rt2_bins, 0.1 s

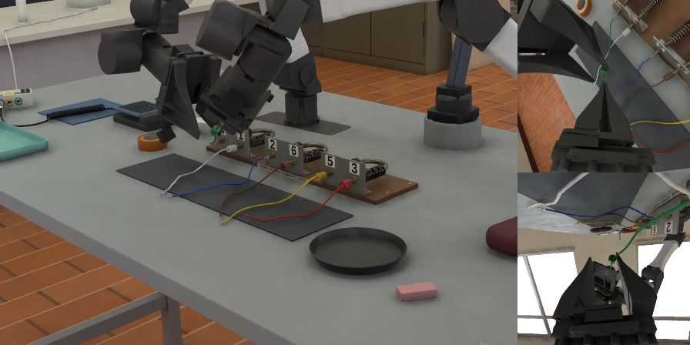R 411 -199 908, 15 92 -37, -99 12 -9, 40. L 407 -154 940, -2 -65 -76, -44 68 -58, 1. Camera 1302 758 1293, -68 -65 -33, -68 73 -4

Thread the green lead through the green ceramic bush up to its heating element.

0 128 127 127 121 136 125 119 127 128 129 127 127 125 255
